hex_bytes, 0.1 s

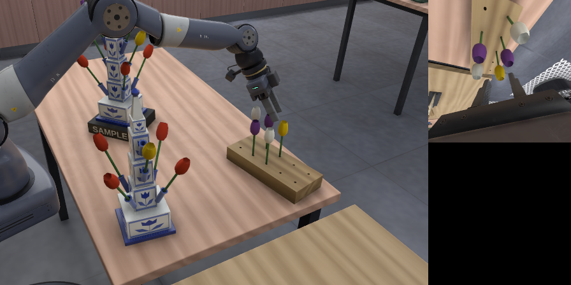R 187 572 1009, 48 86 -14, 28 0 96, 41. Base. Camera 759, 2 56 83, 100 -3 0

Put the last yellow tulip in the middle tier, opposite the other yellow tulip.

8087FA8997F77ED7F5A13800800800
